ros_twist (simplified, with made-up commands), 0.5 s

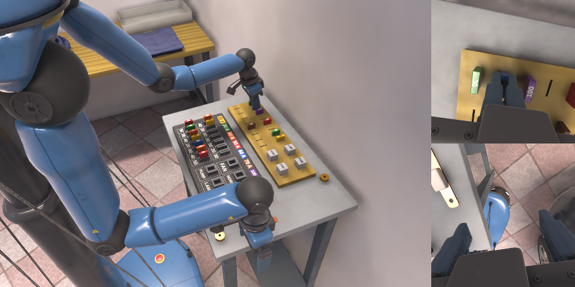R 363 -284 67, 0 0 -100, 0 -100 0, 94. L 641 293 38, 21 0 -98, -1 -100 0, 8. Base. Camera 188 -635 806, 20 70 -69, 94 -34 -7

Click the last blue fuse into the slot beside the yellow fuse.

right_twist: {linear: {x: 0.000, y: 0.000, z: 0.000}, angular: {x: 0.00, y: 0.00, z: 0.00}}
right_gripper: {position: 0.094}
left_twist: {linear: {x: -0.066, y: -0.024, z: 0.130}, angular: {x: 0.00, y: 0.00, z: 0.00}}
left_gripper: {position: 0.000}
cmd_vel: {linear: {x: 0.000, y: 0.000}, angular: {z: 0.000}}
